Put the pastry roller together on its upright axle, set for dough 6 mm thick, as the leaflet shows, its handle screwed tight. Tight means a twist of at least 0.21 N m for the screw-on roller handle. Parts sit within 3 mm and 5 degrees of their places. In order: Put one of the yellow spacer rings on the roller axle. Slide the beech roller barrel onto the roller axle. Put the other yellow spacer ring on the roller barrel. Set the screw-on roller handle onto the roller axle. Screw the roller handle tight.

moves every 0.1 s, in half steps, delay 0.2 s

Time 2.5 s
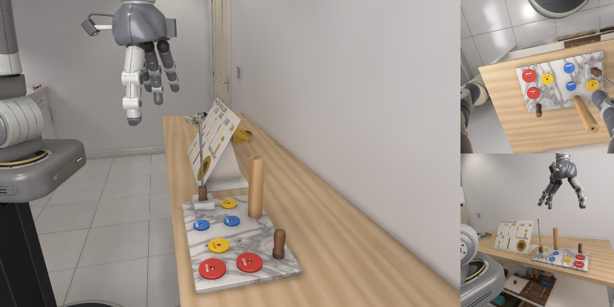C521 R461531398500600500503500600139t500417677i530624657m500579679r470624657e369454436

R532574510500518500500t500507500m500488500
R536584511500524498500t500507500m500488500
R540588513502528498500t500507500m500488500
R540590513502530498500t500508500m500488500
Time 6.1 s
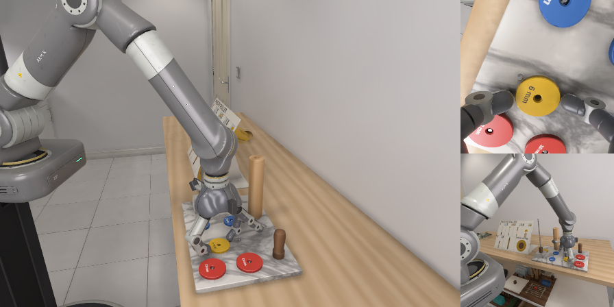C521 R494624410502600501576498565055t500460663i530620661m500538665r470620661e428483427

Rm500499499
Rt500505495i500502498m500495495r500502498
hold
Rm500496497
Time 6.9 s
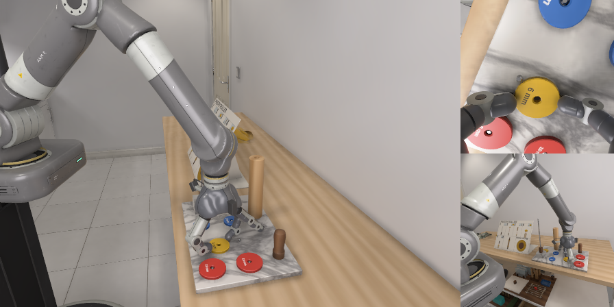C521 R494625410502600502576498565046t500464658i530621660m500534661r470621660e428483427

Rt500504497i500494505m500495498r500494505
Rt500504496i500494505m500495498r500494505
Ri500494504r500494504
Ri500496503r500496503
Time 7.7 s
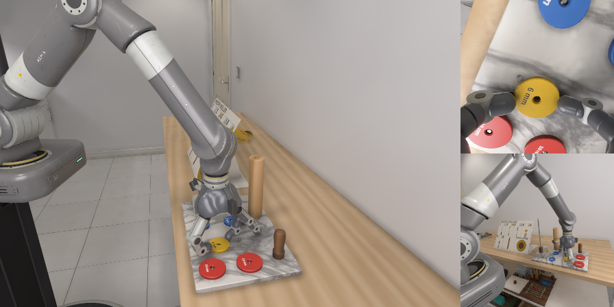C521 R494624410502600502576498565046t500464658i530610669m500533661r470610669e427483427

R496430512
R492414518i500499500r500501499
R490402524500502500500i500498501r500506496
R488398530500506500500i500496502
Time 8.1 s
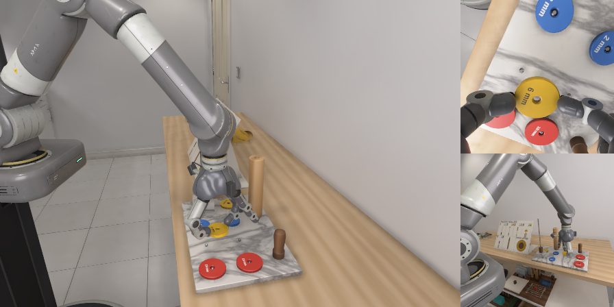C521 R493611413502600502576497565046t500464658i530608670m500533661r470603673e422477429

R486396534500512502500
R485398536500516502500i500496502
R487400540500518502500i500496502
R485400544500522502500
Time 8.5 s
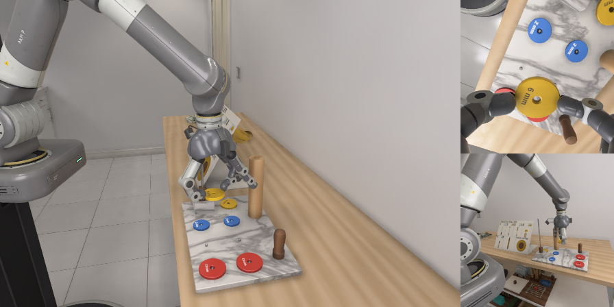C521 R490589419503600501580497560046t500464658i530604672m500533661r470607671e408467434

R485402548500524502500
R483404552500524502500
R483410556502522502500
R481414562502522502500
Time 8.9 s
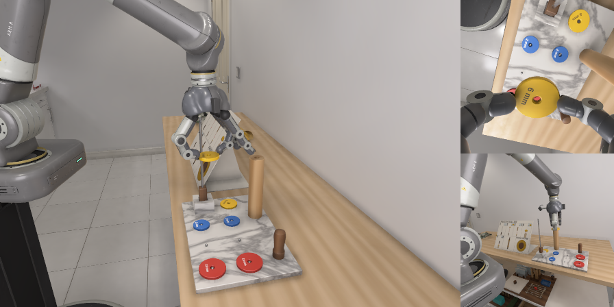C521 R487567429503600501589497546046t500464658i530601673m500533661r470608671e395461438

R481422570500520502500
R479436578500516502500
R481460574500510502500
R483486566
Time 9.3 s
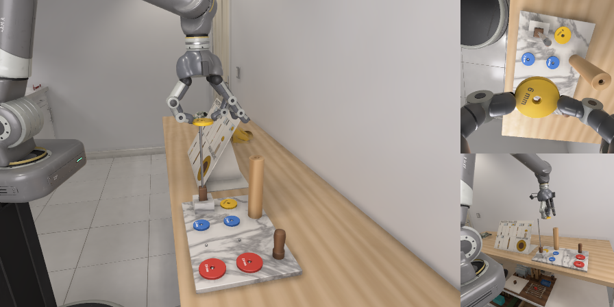C521 R483549444503600501595497532046t500464658i530601673m500533661r470608671e385457441

R489504550
R494514530
R498514514
hold
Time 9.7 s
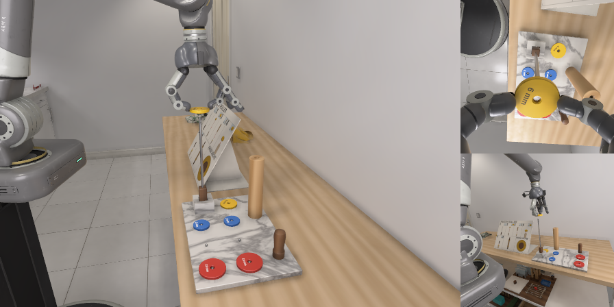C521 R480547457502600500596498529046t500464658i530601673m500533661r470608671e383456444

hold
hold
R500502500
R500508500
R500510502
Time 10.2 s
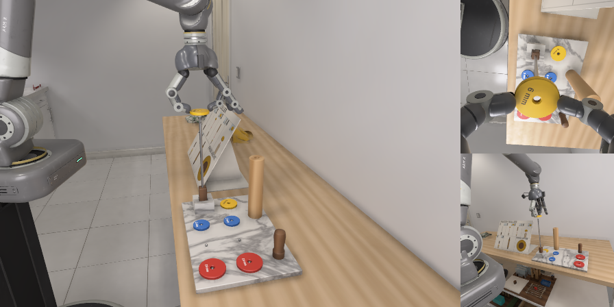C521 R480548458502600501596498529046t500464658i530601673m500533661r470608671e383456444

R500510502
R500510500
R500510498
R500508498
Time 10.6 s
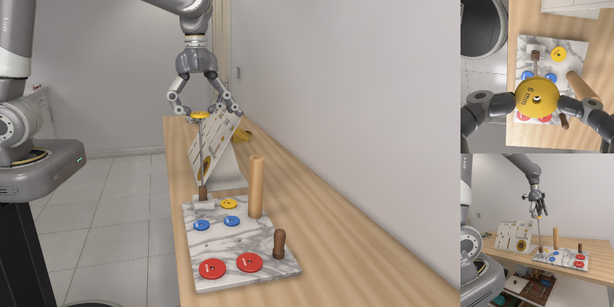C521 R480550458502600501596498529046t500464658i530601673m500533661r470608671e383457444

R500508500
R500512500
R500516500498500498500
R500520500488502496500
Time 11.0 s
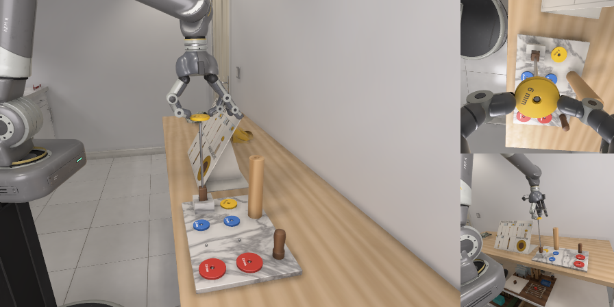C521 R480552458502600501596498529046t500464658i530601673m500533661r470608671e384457444

R498526502478502494500
R498532506474500492500
R498534506474500490500
R498538504474500490500
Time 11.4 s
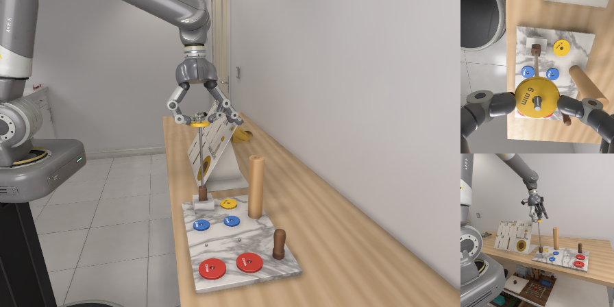C521 R480557458505599490596498528046t500464658i530601673m500533661r470608671e384457445

R498540504472500490500
R500544504472500490500
R500546504472500490500
R498550502472500490500
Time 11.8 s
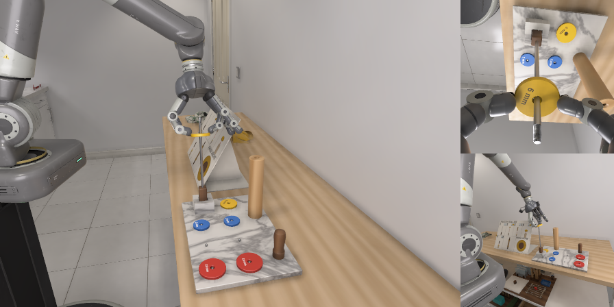C521 R480566458511595470596497528046t500464658i530601673m500533661r470608671e387458449

R498558502474500492500
R498572502484500496500
R500582502e536522533
R500584498
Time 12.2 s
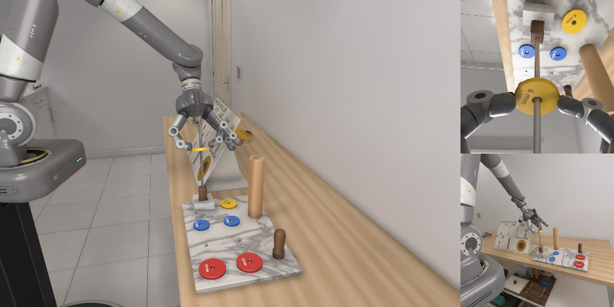C521 R480578459516586452596498528046t500464658i530601673m500533661r470608671e394461457

R498582500
R498572500
R500556500
R500538500
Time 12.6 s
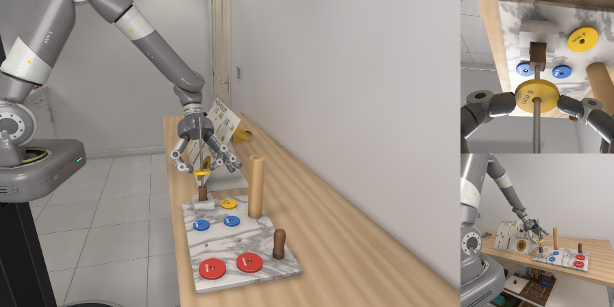C521 R479596459516585451596498528046t500464658i530601673m500533661r470608671e403467464

R500526500
R500516500
R500508500
R500504498
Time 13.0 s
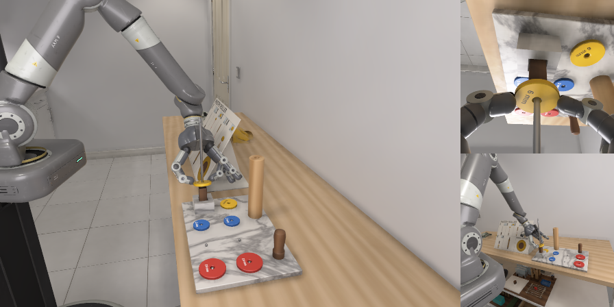C521 R480604459516586451596498528046t500464658i530601673m500533661r470608671e408471467

hold
hold
hold
Rt500502499m500497499r500502499
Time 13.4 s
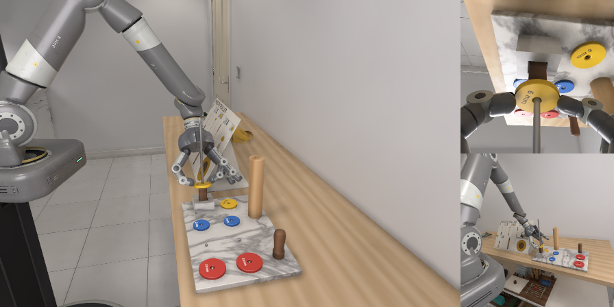C521 R480605458516586451596498528046t500464658i530601673m500533661r470608671e408471467

Rt500500499m500499500r500501500
Rt500499502m500502500
Rt500497505m500503502
Rt500496507i500503498m500507507r500502499
Rt500497504i500513492m500505506r500508494
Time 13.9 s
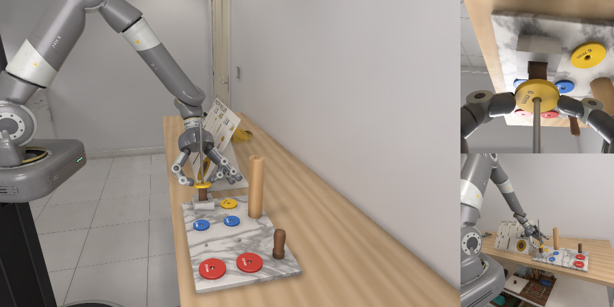C521 R480605458516586451596498528048t500463659i530601673m500534661r470608670e408471467

Rt500498502i500516490r500507495
Ri500515490r500509493
R500494504i500512491r500509493
R500482512r500505495
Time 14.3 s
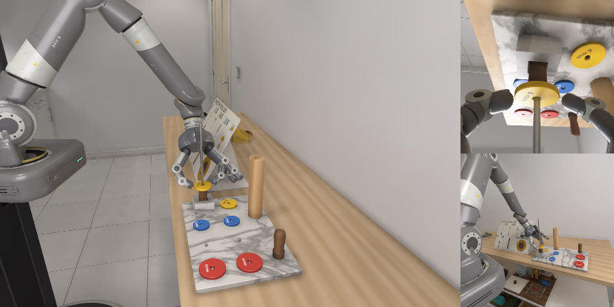C521 R480605458516586451596498528057t500459665i530612667m500540667r470613667e408471467

R502468520504504500500i500505496r500508493
R504454526508512502500r500505496
R512438528512520504500i500501499
R522426530516526504500r500504497
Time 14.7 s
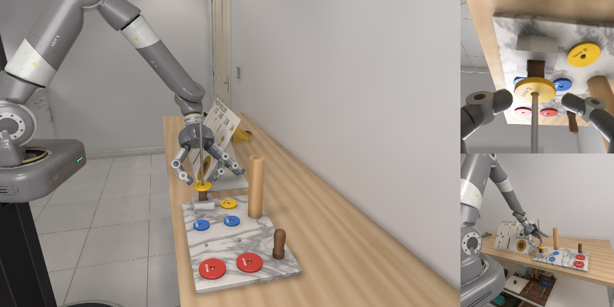C521 R480601461516586452596497527058t500459665i530623658m500540667r470619662e407470466

R534420523520532506500
R548422511524536506500i500502498
R562432497526540502500
R572444481526540500500
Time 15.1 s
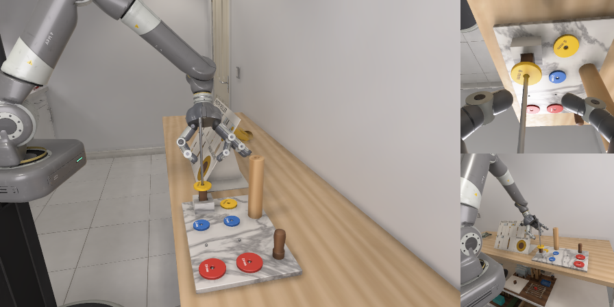C521 R484586467506592460600498508057t500459664i530623659m500540667r470624658e405468462

R576458467526540498500i500503497
R579474455526540496500
R579486447526538494500
R573498445522534494500
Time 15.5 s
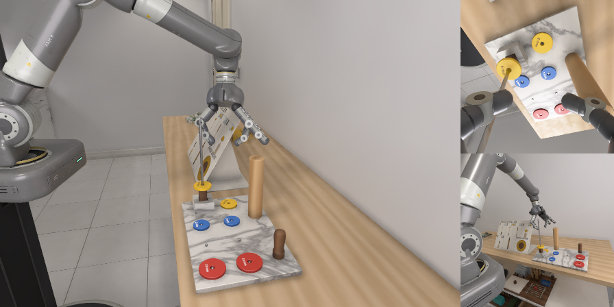C521 R499573464497598479598499478057t500459664i530623659m500540667r470624658e412471456

R563506447518526494500
R551512455512520494500
R538514465508514494500
R524514480504508496500
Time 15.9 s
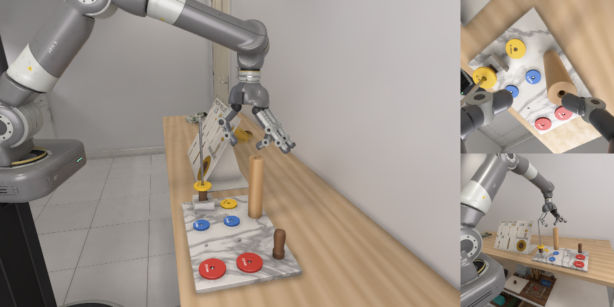C521 R514572453497600496589501454057t500459664i530622659m500540667r470624658e421477448

R512510488502504496500
hold
R500500500
R500500500
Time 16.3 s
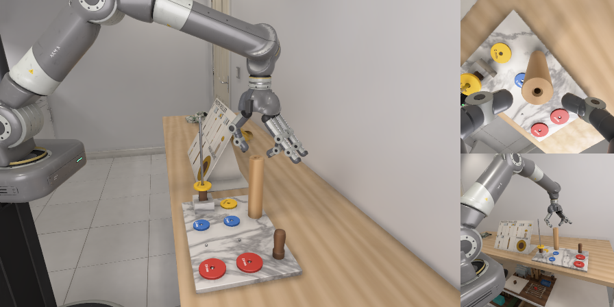C521 R520575448500600500585500448057t500459664i530622659m500540667r470624658e425480445

hold
R500506500
R498514500
R498526500
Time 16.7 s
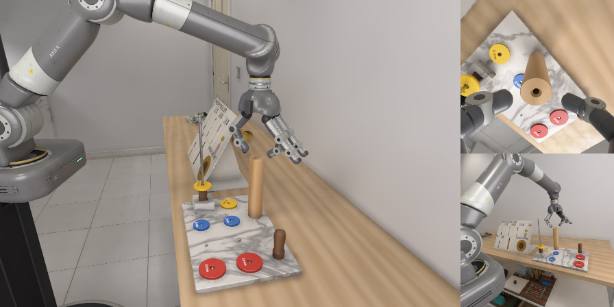C521 R521575448500600500585500448057t500459664i530622659m500540667r470624658e425480445

R500538500
R500540500
R500532500
R500522500
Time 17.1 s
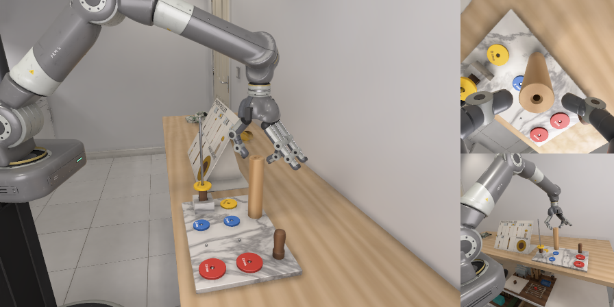C521 R520580448500600500585500448057t500459664i530622659m500540667r470624658e426481445

R500514500
R500506500
hold
hold
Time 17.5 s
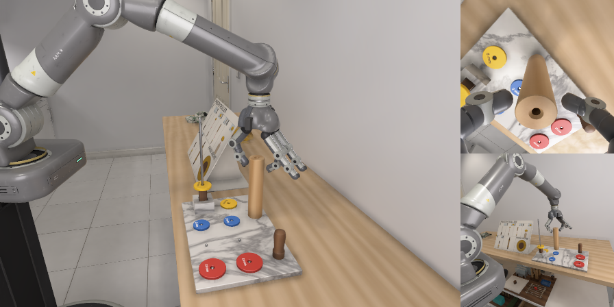C521 R520586448500600500585500448057t500459664i530622659m500540667r470624658e428482446

R500500500t500504495i500502498m500495493
Rt500505494
Rm500495495
Rt500502497i500503497m500496498
Rm500496500
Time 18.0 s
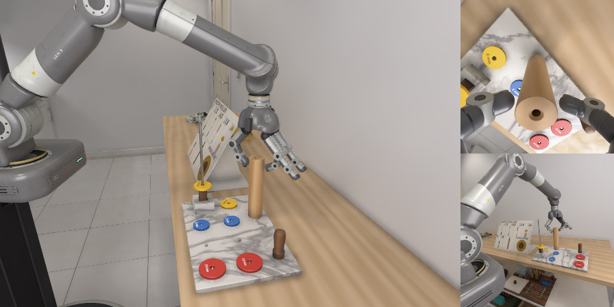C521 R520586448500600500585500448048t500463660i530621660m500535661r470624658e428482446

Rt500501500m500495500
Rt500502501m500495500
Rt500503501m500498500
Rt500500501m500497499
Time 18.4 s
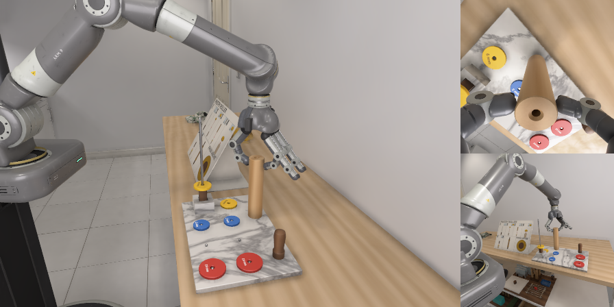C521 R520586448500600500585500448042t500465658i530621661m500530660r470624658e428482446

Rt500503499i500501499m500492496r500498502
Rt500506498i500497502m500486494r500494505
Rt500508498i500494505m500486494r500490508
Rt500510496i500493505m500484494r500491507
Ri500495503r500492506
Rt500510496i500496503r500492505
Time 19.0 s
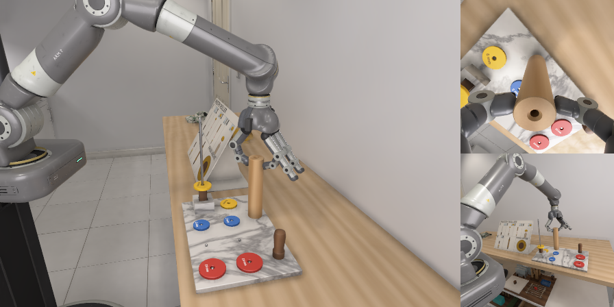C521 R520586448500600500585500448039t500465658i530615666m500527660r470618663e428482446

Ri500493504r500492505
Rr500493504
R498492500i500497502r500493504
R498482500i500496502r500494503
